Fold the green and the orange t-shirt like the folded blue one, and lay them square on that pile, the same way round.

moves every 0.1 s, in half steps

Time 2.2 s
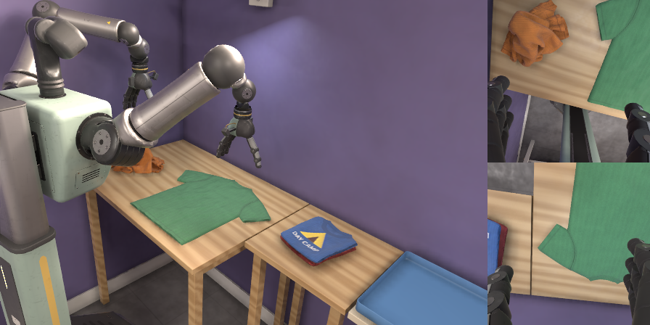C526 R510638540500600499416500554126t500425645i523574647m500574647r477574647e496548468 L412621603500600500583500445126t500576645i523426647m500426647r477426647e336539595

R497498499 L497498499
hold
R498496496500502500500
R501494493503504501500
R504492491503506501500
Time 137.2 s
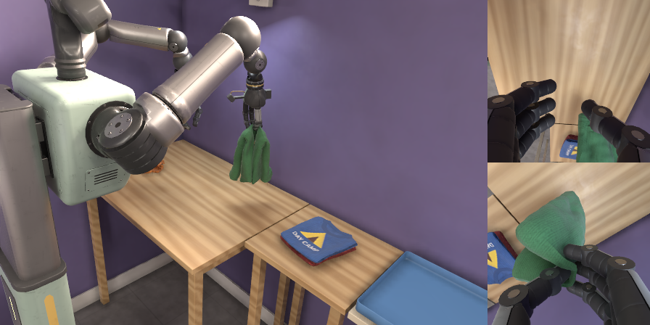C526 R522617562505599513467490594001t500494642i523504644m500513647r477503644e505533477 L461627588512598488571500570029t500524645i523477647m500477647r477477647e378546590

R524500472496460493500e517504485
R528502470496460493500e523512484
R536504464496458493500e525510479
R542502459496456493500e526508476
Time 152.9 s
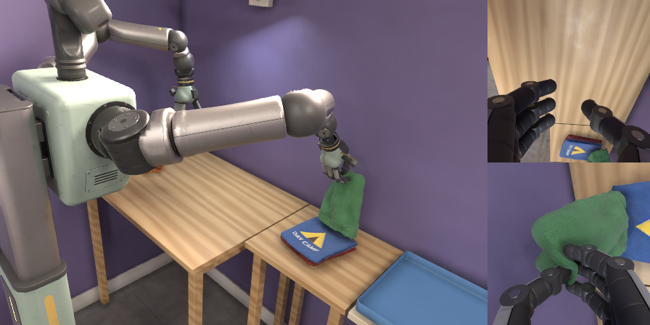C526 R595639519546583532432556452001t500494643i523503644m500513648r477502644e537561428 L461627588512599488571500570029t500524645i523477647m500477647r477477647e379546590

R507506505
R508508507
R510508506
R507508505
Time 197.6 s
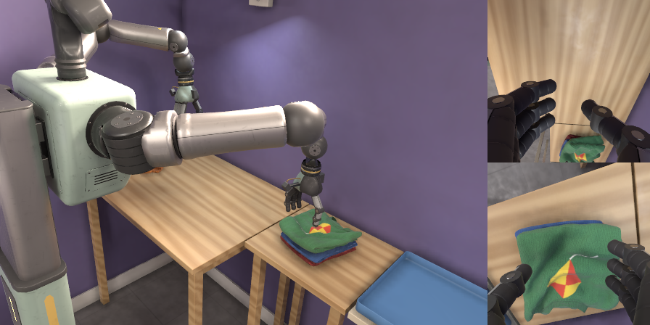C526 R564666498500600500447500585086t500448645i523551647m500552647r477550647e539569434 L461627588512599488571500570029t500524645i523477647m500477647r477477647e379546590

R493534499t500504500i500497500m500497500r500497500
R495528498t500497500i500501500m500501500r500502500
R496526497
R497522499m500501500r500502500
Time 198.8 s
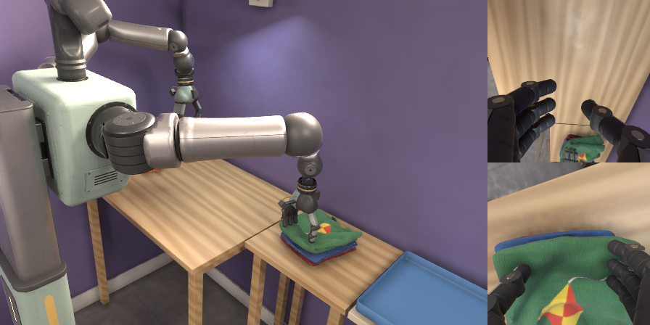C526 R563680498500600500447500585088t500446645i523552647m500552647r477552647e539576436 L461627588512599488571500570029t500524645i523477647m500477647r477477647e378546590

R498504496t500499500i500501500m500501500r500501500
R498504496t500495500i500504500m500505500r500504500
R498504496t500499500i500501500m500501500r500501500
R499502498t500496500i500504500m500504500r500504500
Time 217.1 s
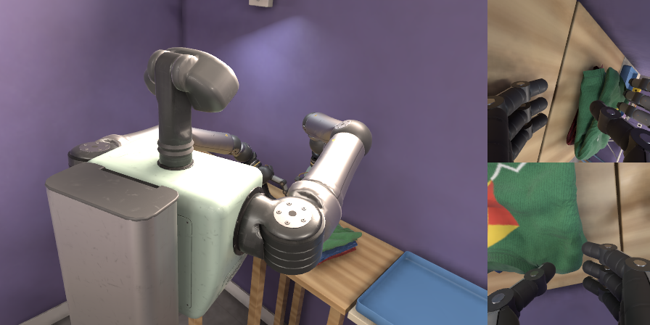C526 R580675533506600504445500583030t500475645i523523647m500524646r477523646e575585457 L553686555568562460554422469049t500534645i523467647m500468647r477468647e456613518

hold
Rr500499500
L498498496
hold
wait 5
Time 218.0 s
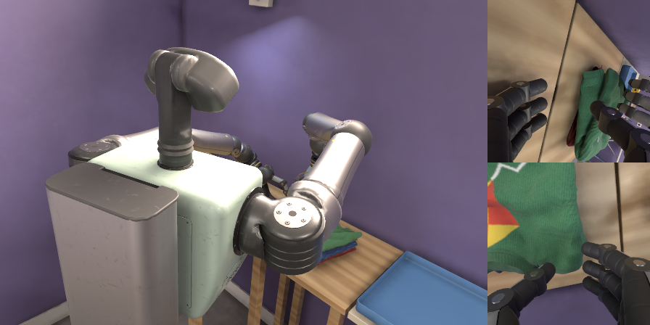C526 R580675533506600504445500583031t500475645i523523647m500524646r477523647e575585457 L554686555568562460553421469049t500534645i523467647m500467647r477467647e457614517

R500496496r500501500 L498494496498496501500r500501500
R501490493503500501500t500499500i500501500 L498488496494492505500t500499500
R503484487504500503500 L496482496489486510500i500501500m500501500
R507478483504502504500m500501500r500501500 L497476495485480514500i500502500r500501500
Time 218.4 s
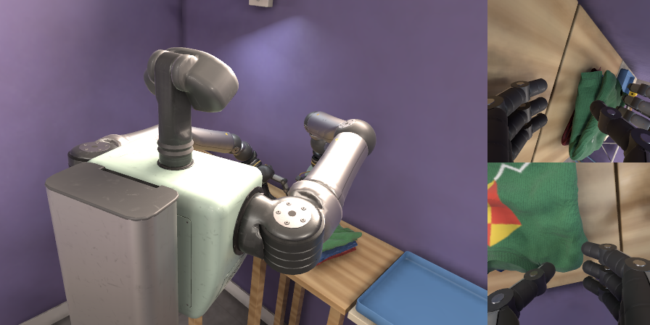C526 R581673532505600505444498583031t500475645i523523647m500524646r477523647e578584456 L554684555568563461558422476049t500534645i523467647m500468647r477468647e455612518

R510474479508504507500 L497472495479474517500t500499500
R511474477508504507500t500499500i500501500r500501500 L498470496479470520500t500498500m500502500r500502500
R513474473508502507500 L497472495475468521500t500497500
R513476473509502509500t500499500r500501500 L497472495473466522500t500493498i500503499m500503499r500504499
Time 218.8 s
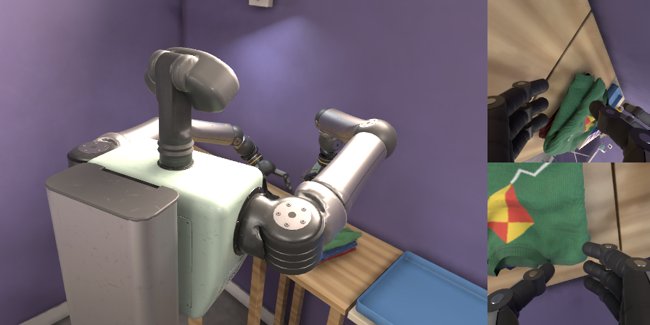C526 R583668528500599511447491584033t500474645i523524647m500524646r477524647e588580447 L553678555567566465571430503046t500533645i523469647m500469647r477469647e452606519

R515482472509504509500 L496478496475468521500t500499500i500501500m500501500r500501500
R515486472508504507500t500499500i500501500m500501501 L498482496475468521500i500501500
R518490469510504506500e538498456 L497486495475468521500
R521494465511504508500t500499500m500501500r500501500e543502447 L499490494472466521500t500501500i500501500m500501500
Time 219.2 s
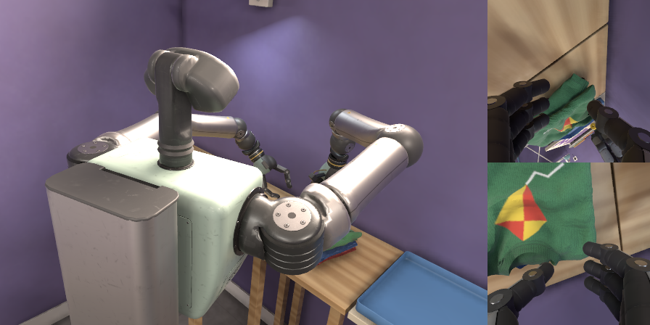C526 R587665523495598518450482585034t500473645i523525647m500525647r477525647e598579437 L553675554564570468577446534043t500531645i523470646m500470646r477470647e453603519

R523496457511504508500e546508439 L500492491468462521500r500501500
R529496452513504507500t500499500i500501500 L501494488464458522500
R532496448515504508500 L501494488464454522500
R535496445517504507500t500499500m500501500 L503494487462450521500
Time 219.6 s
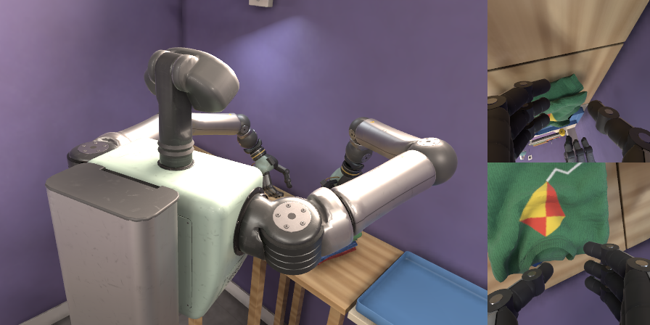C526 R594664513491596528454471584035t500473645i523526647m500525646r477526647e609582421 L554673553562572469568471568043t500531645i523471646m500471646r477471647e454604519

R535496440517504507500 L502494486458446523500t500499500i500501500
R534496443515506508500 L502496486457448521500m500501500r500501500
R532498448515506508500 L503496487461450520500t500496500r500502500
R529498452515504508500t500499500i500501500m500501500r500501500 L503496487462452519500t500499500i500501500r500501500
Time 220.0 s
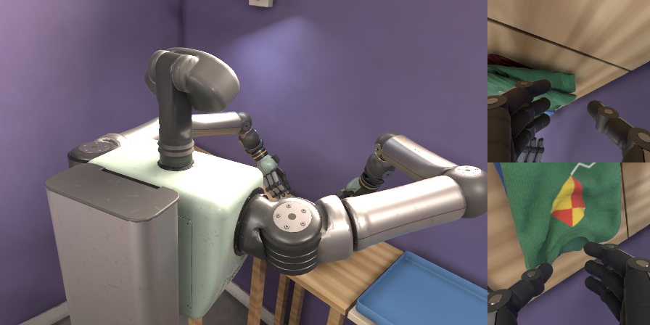C526 R602664502487591540459458581036t500472645i523526647m500526646r477526647e617587400 L555673551562572471537505593042t500530645i523471646m500471646r477471647e454607519

R526498458513502507500 L503498487463458516500t500497500i500501500m500501500r500502500
R522498464511502508500 L504498489465462515500t500501500r500500499
R519502470510502506500 L505500488467462514500r500499500
R516508474510502506500 L505502488467462514500t500501500r500499500
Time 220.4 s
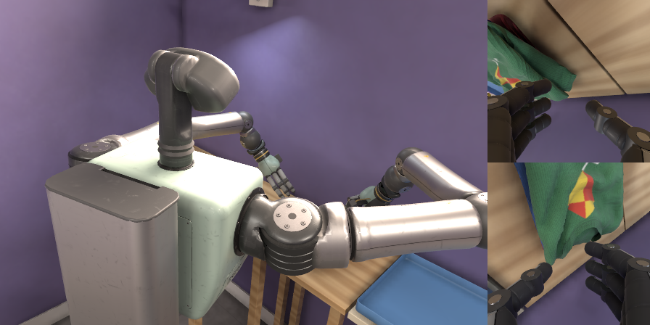C526 R608664494483586548463449578038t500472645i523527647m500527646r477527647e620593385 L557673549563572471506534594040t500529645i523472646m500472646r477472646e456610518

R513514478510500506500 L504504487464462513500r500500501
R513520478511500508500 L506506486463458516500
R513526476511502508500 L507508487462456517500r500501500
R512528479510502506500 L506508486463458516500
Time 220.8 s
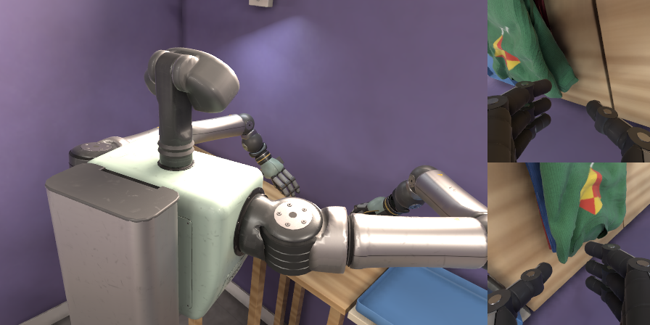C526 R611668489478581555467441574038t500471645i523527647m500527646r477527647e620598376 L559674547564571470473557578040t500530645i523472646m500472646r477472647e458614517

R511530481510500506500 L506510486463460516500t500499500m500501500
R510528484510500506500 L506510486465462515500
R508526485507502505500 L505510488471466514500
R506522486506502504500 L504506489477472512500i500501500
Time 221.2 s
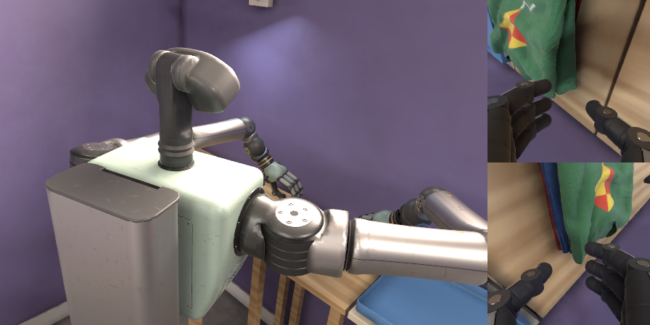C526 R614675486475576560470435570038t500471645i523527647m500527646r477527647e619601370 L561676545564571470448569550039t500529645i523472646m500473646r477473647e460617516

R502514490 L500504491482480509500
R500508496503500501500 L499502494489488505500
R499502498
hold
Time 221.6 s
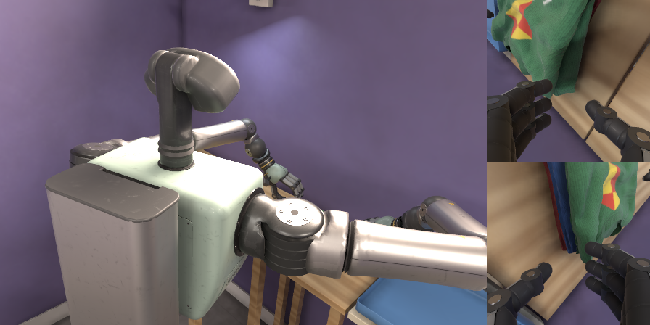C526 R615677485474575562471433569038t500471645i523527647m500527646r477527647e619603369 L562677544564571470440570538039t500529645i523473646m500473646r477473647e461619515

hold
R497498499
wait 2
R496498500 L495498498
R496498502 L494498496
R496496502 L494498496
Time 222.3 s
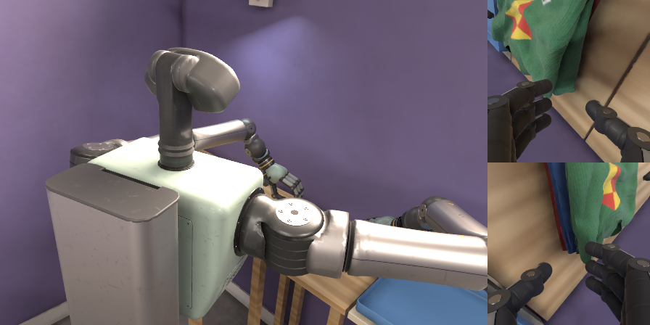C526 R615678485475575562471433569038t500471645i523527647m500527646r477527647e619603369 L561677544564571470440570538039t500529645i523473646m500473646r477473647e460619515

hold
hold
hold
R496498500e500490509 L495496498500498500500
R493498504500498500500e504492512 L491496500 B500500498
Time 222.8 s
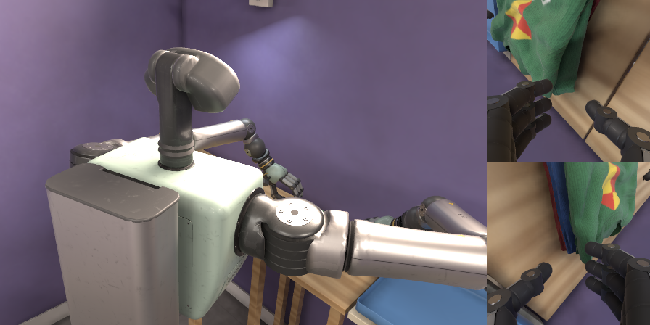C526 R614678485474575561471433569038t500471645i523527647m500527646r477527647e619602369 L561677544564571470440570538039t500529645i523473646m500473646r477473647e460619515

R491496509 L486498503 B500500495
R490498512500498500500 L482500504500498500500 B500500493
R486498516500496500500 L477498507499496498500 B501500491
R483498520500494500500 L471500510499496498500 B501499489
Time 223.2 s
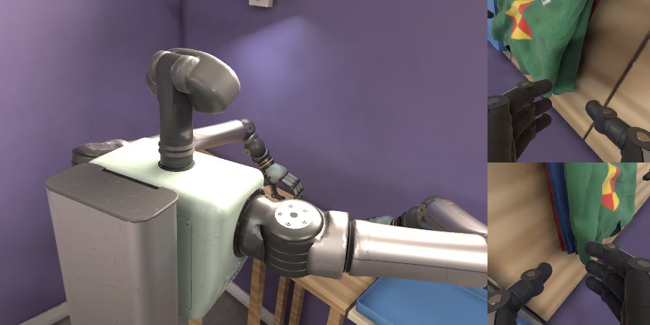C526 R614678485474575561471433569038t500471645i523527647m500527646r477527647e619601369 L561677544564571470440570538039t500529645i523473646m500473646r477473647e458620517

R479498526500494500500 L469498513500494500500 B500499487
R478498527500494500500 L467498514500494500500 B500500486
R474496529502494499500 L461498515500494500500 B501500483
R472496534502494499500 L455498518500492500500 B501499481
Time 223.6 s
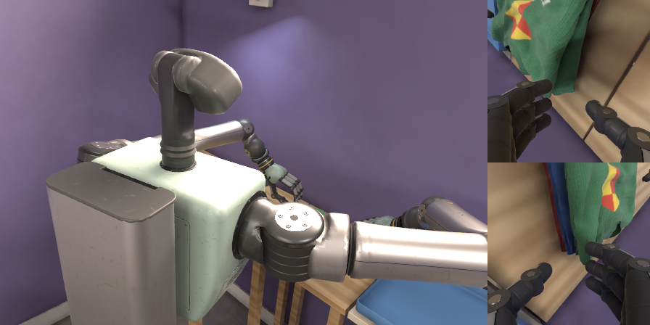C526 R614677485474574562471433568038t500471645i523527647m500527646r477527647e619601369 L561677544564571470440570538039t500529645i523473646m500473646r477473647e456623520

R472498538500492500500 L454498521500492500500 B501499481
R471498539500492500500 L453498521500492500500 B501500480
R467498541500492500500 L449498523500492500500 B501500478
R467498541500492500500e505492549 L447498524500492500500 B501499477
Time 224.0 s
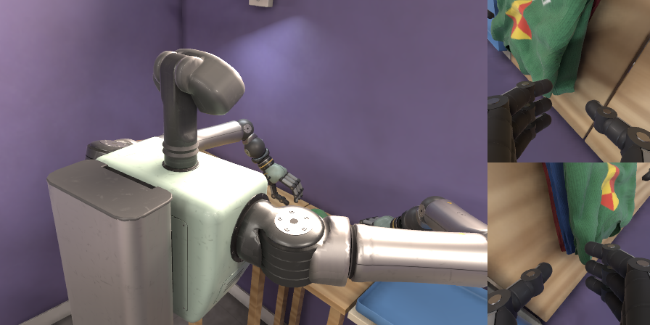C526 R614678486474574562471433569038t500471645i523527647m500527646r477527647e619600370 L561677544564571470440570538039t500529645i523473646m500473646r477473647e453626524

R465496542500490500500e503490555 L447498524500490500500 B501499477
R466498544500490500500 L447498524500490500500 B501499476
R468498543500490500500 L447498524499492498500 B501499476
R466498544500490500500 L445498525499492498500 B501499476
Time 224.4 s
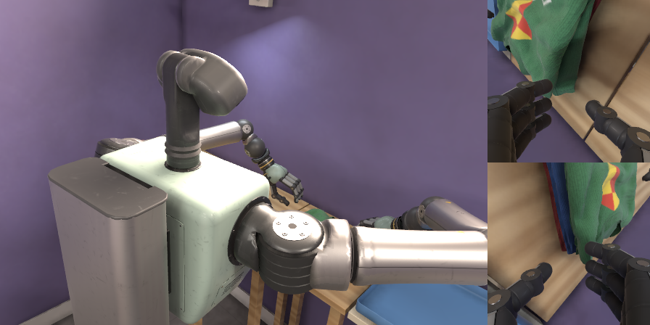C526 R615677485474574561471433569038t500471645i523527647m500527646r477527647e618599370 L561677544564571470440570538039t500529645i523473646m500473646r477473647e451628527

R466498544502492499500 L447498524500490500500 B501500477
R467498541502492499500 L449500523500492500500 B500500478
R469498540499492498500 L451498522500492500500 B500499478
R470498538499492498500e498496550 L453498521500492500500 B501499479
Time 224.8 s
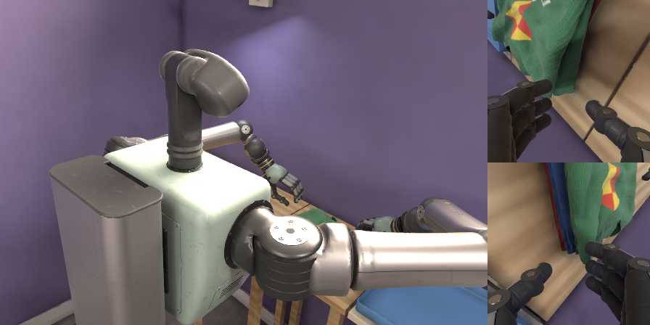C526 R614677485474575562471433569038t500471645i523527647m500527646r477527647e617599369 L561677543564571470440570538039t500529645i523473646m500473646r477473647e450630530

R471498535500492500500e497494548 L456498520500492500500 B501500480
R475498535500492500500 L459500521498494501500 B501500481
R476496532500494500500 L461498520500494500500 B501499483
R478498527500494500500 L465498515500494500500 B501499485
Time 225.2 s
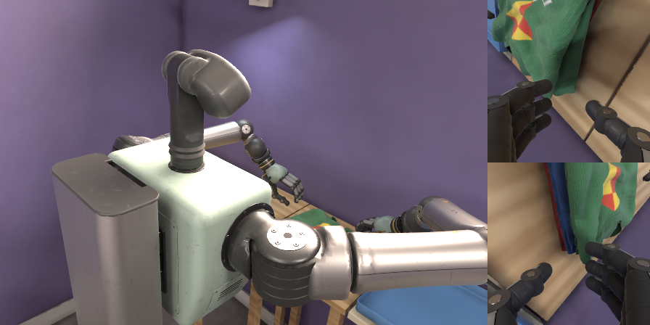C526 R614677485474575561471434569038t500471645i523527647m500527646r477527647e616598370 L561677544564571470440570538039t500529645i523473646m500473646r477473647e449630532

R482498522502494499500 L472498512500494500500 B500500487
R483498520 L474496511 B500500488
R486498516500496500500 L478498509500496500500 B500500491
R490498512 L483498506 B501500493
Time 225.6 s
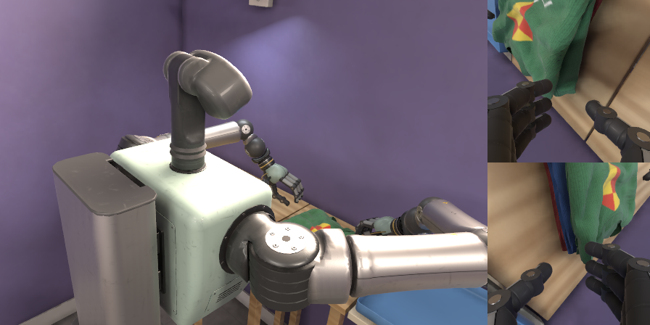C526 R614677485474575562471433569038t500471645i523527647m500527646r477527647e615599370 L561677543564571470440570538039t500529645i523473646m500473646r477473647e449630533

R495498507 L489498505500498500500 B500500495
R496498504 L495498503 B500500497
hold
hold
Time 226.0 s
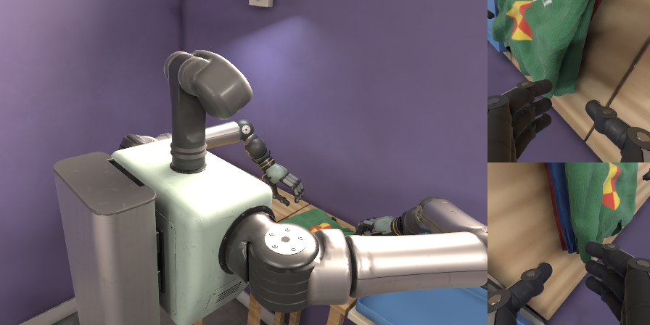C526 R614677485475575562471433569038t500471645i523527647m500527646r477527647e614599370 L562677543564571470440570538039t500529645i523473646m500473646r477473647e449630533

hold
L504500498500502500500
R498500501500498500500 L509502500500506500500
R497504504500494500500 L518506500498510501500
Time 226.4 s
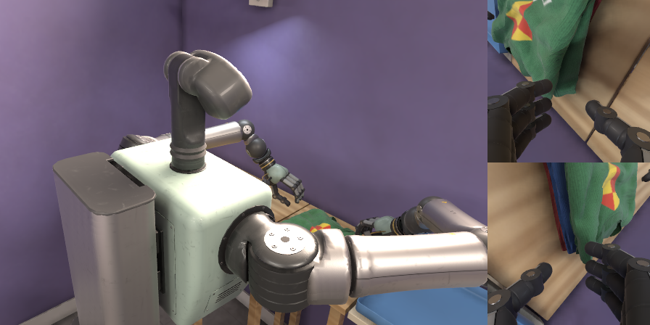C526 R614677485474575561471433569038t500471645i523527647m500527646r477527647e614599370 L563678544563571468441570539039t500529645i523473646m500473646r477473647e451630533

R497506504501494502500 L524510499496514502500
R498506505503494501500 L530512498497518504500
R499506507502492499500 L535512498497520504500e591458495
R497506508500490500500 L537514497496520502500e599450488
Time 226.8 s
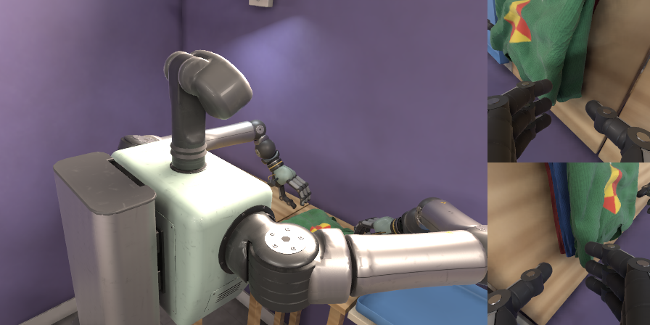C526 R614679487471574561468433566038t500471645i523527647m500527646r477527647e614600373 L569681543557571459445570544039t500529645i523473646m500473646r477473647e465625533

R496506509501490502500 L536512500498520501500e615450476
R495506507503492501500 L532512497499518503500e623452461
R495504507502494499500 L530508496499514503500e622458448
R495502507500496500500 L527502496500510500500
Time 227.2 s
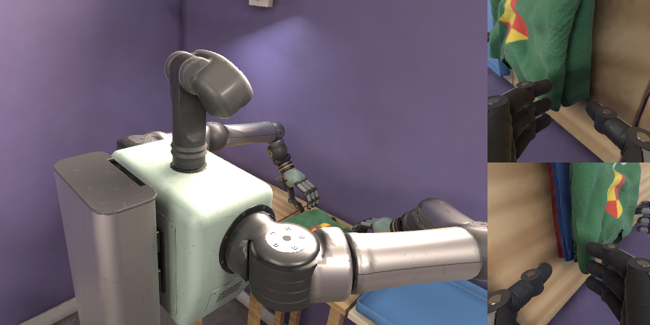C526 R613681489467573559464432564038t500471645i523527647m500527646r477527647e614601376 L577684543550570449450571550039t500529645i523473646m500473646r477473647e489615526

R494500510500498500500 L521498494502508499500
R492498511500498500500 L513500487e542500468
R490498512 L507500483
R490498512 L506502481
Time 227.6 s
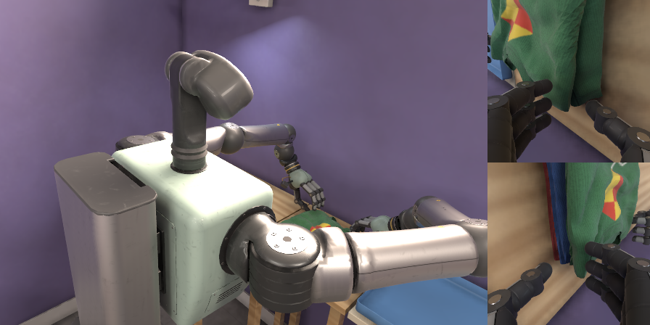C526 R612681491465573559463432563038t500471645i523527647m500527646r477527647e613601379 L581684542548571448453571552039t500529645i523473646m500473646r477473647e499614520

R489498514 L507502479
R487498515 L508500476
R485498514 L505500479e501504502
R486498512 L504498482e494502505
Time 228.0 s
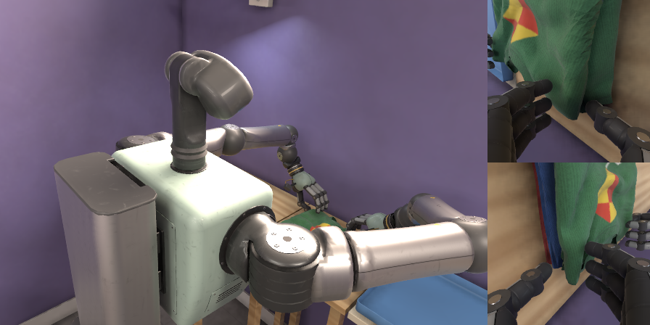C526 R610681495465573559463432563038t500471645i523527647m500527646r477527647e613601382 L584685538548571448452571552039t500529645i523473646m500473646r477473647e500614520

R487498511 L503498483e492502506
R491498509 L501498484e496504502
R494498505 L498500487e503504501
Le506502499
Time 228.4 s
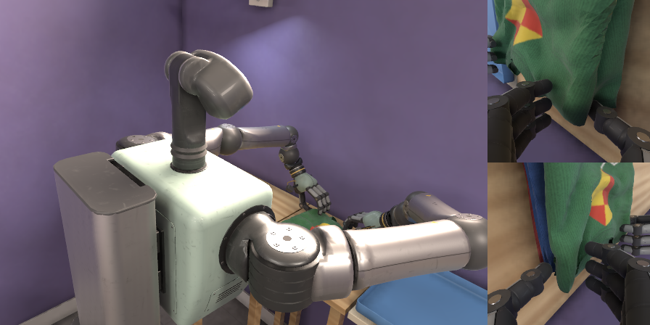C526 R608681497465573559463432563038t500471645i523527647m500527646r477527647e612602384 L585685536548571448452571552039t500529645i523473646m500473646r477473647e498615521

hold
hold
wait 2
L496496491
R501498497
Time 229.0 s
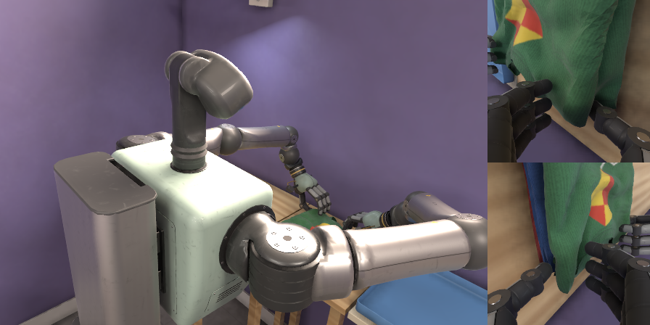C526 R608681497465573559463432563038t500471645i523527647m500527646r477527647e612602384 L586685536548571448452571552039t500529645i523473646m500473646r477473647e497615521

hold
L496498493
hold
hold
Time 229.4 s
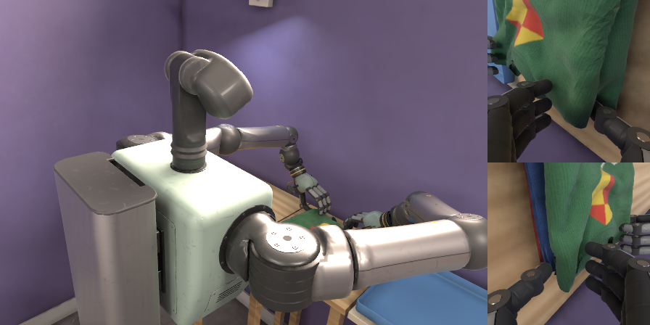C526 R608681497465573559463432563038t500471645i523527647m500527646r477527647e612602384 L586685536548571448452571552039t500529645i523473646m500473646r477473647e497615522

hold
Rt500501500i500499500r500499500
Le506500499
R497500499t500505499i500497499m500498500r500497499 Lt500494499i500502500m500502500r500503500e500500500
Rt500502500i500498500r500499500 Lt500489497i500505499m500505499r500506499
Rt500503500i500498500r500498500 Lt500486496i500507498m500507498r500507498
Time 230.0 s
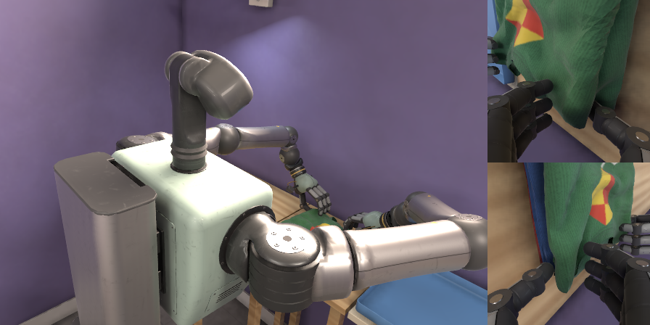C526 R608681497465573559463432563034t500474645i523525647m500526646r477525646e612602384 L586685535548571448452571552034t500525644i523474646m500474646r477475647e496615522

Rt500500501i500499500m500500501r500501500 L496498496500500500500t500488497i500507499m500507499r500507499
Rt500501500i500498500m500497500r500498500 Lt500491498i500506499m500506499r500505499
Rt500504499i500498500m500498500 Li500505500r500505500
R497498499t500502500r500499500 Lt500495499i500504500m500504500r500505500
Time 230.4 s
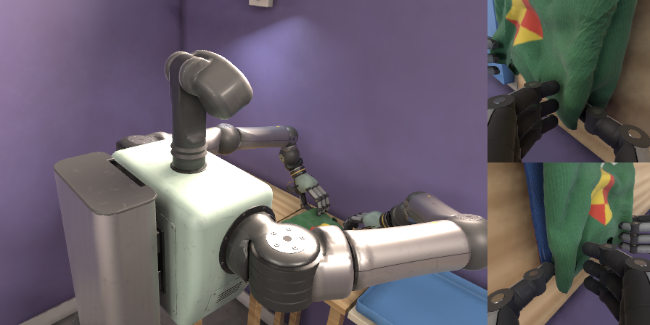C526 R608681497465573559463432563031t500475645i523523647m500524647r477524646e612602384 L586685535548571448452571552015t500514641i523482645m500482645r477482645e496615522

R496500500t500501500 Lt500497500
Rt500503499i500498499m500497499r500498499 L496498493t500496500i500504500m500504500r500504500
R497500499t500502500i500498500m500498500r500499500 Lm500504500
R497500499t500505500i500495500m500495500r500496500 L496500493t500495499i500504499m500504499r500503499
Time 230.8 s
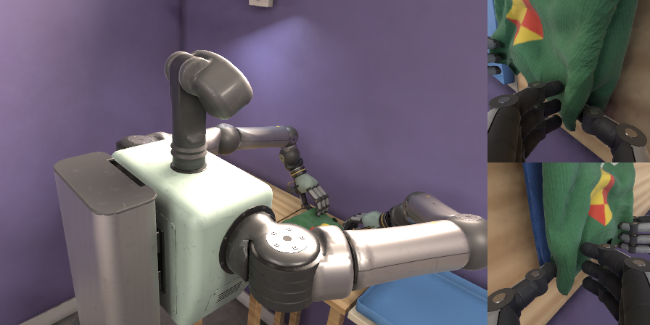C526 R608682497465573559463432563027t500478644i523522646m500522646r477523646e612602384 L586685535548571448452571552009t500511642i523485645m500485645r477486645e496615522

R496500500 Li500504499m500504499r500503499
R496500502t500504500i500495500m500495500r500496500 Lt500495498m500504499r500503499
Rt500505500i500495500m500495500r500496500 L496498493t500496499i500503500r500503500
R497500499i500495500m500495500r500496500 Lt500496499i500503500m500504500
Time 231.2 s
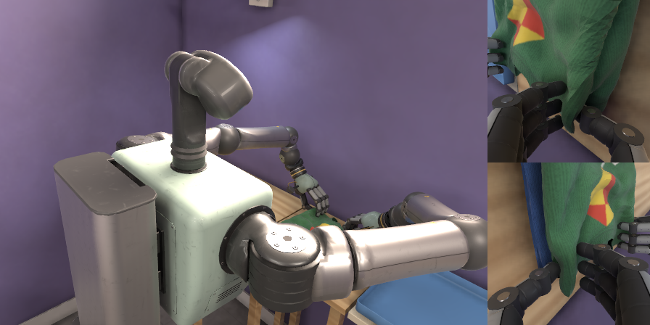C526 R608682498465573559463432563018t500482645i523516647m500517647r477519646e612602385 L586685535548571448452571552005t500509641i523488645m500486645r477489644e496615522

R497500499t500504500i500496500m500495500r500496500 Lr500502500
R497500499r500496500 Lt500495499i500503500m500505499r500502500
Rt500504500i500496500m500496500r500496500 Lm500506499r500502500
Rr500496500 L496500493i500503499
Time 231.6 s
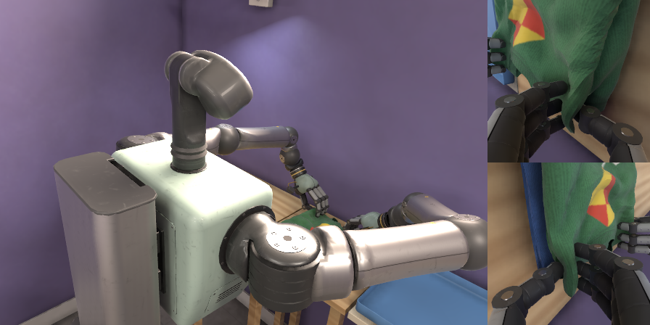C526 R607682498465573559463432563009t500486645i523512647m500512647r477514646e612603385 L586685535548571448452571552004t500508642i523490645m500487646r477491645e496615522

R497498499t500501500i500499500m500499500r500501500 Lt500494498i500504499m500507498r500502500
Rt500505498i500497499m500497499r500498499 Lr500502500
Rt500510496i500495498m500494498r500495498
Rt500512495i500493498m500493498r500493498 Lt500494498i500503499r500502499
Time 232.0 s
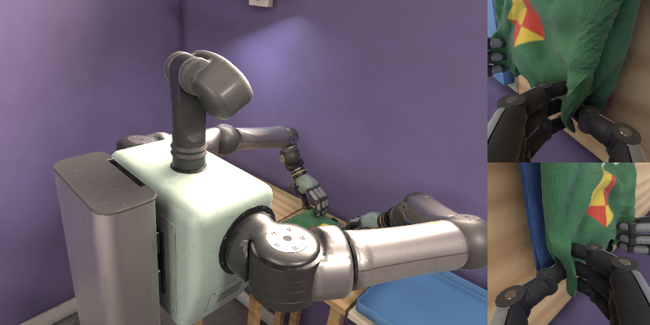C526 R607682498465573559463432563002t500490643i523508646m500510646r477510645e612603385 L586685535548571448452571552003t500507642i523491645m500487646r477493645e496616522

Ri500495498m500494498 Lm500508498
Rt500509496i500496499
R497500499t500509496m500492498r500498500 Li500504499
Rm500492497 Lt500493497r500501500
hold
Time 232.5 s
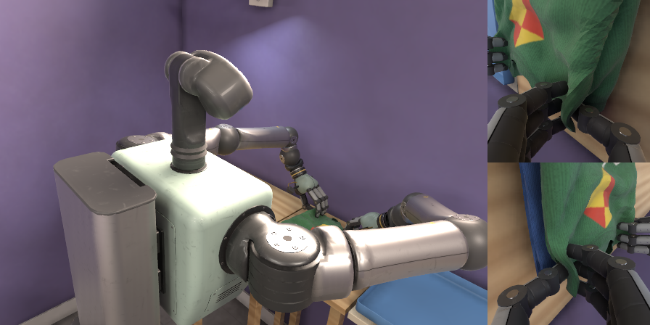C526 R607683498465573559463432563001t500492643i523505645m500511647r477506644e612603385 L586685535548571448452571552003t500507642i523492645m500487647r477495644e496616522

Rt500509496i500498499r500498499
Lm500509497r500502500
hold
Rr500499500
Ri500498499
hold
R499496498 L497498495
R499494498m500491497 L497496495
R498490496 L495490494
R497486495 L493484495i500504499e490494507
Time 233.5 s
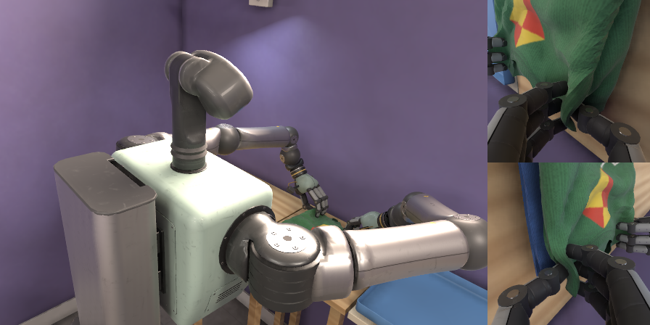C526 R607682498465573559463432563001t500492643i523504645m500511647r477506644e612602385 L586685535548571448452571552003t500507642i523492645m500487647r477496644e495615522

R496480496 L493478495e486488512
R496476496 L490472494e486488512
R495474494 L490470494t500492497e488488508
R495472494 L490470494e490488507
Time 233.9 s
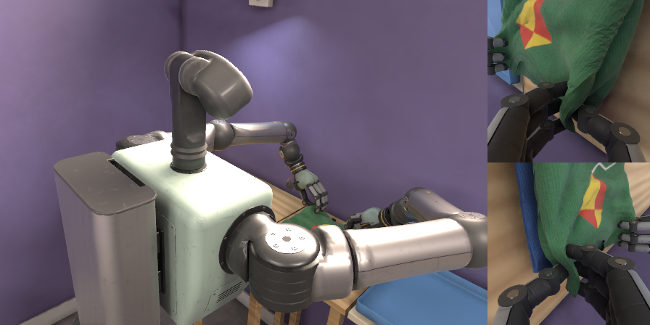C526 R607677497466573559463432563001t500492643i523504645m500511647r477506644e612600383 L585680534548571448452571552003t500507643i523494645m500487647r477496644e490613526

R496470496 L490468494
R495470494 L490468494i500503499m500510497r500501500
R495472494 L492470493
R496476496 L491474496
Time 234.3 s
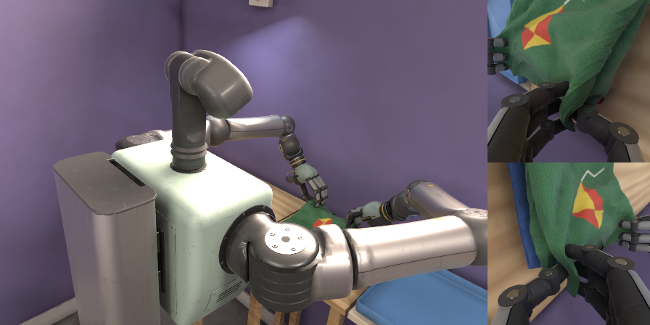C526 R606671496466573559463432563001t500492643i523504645m500511647r477506644e613597381 L583673533548571448452571552002t500507643i523494645m500487647r477496644e486611528

R496480496 L492478497
R498486496 L496484496r500501500
R498490496 L496488496t500492496i500503499
Lm500511496
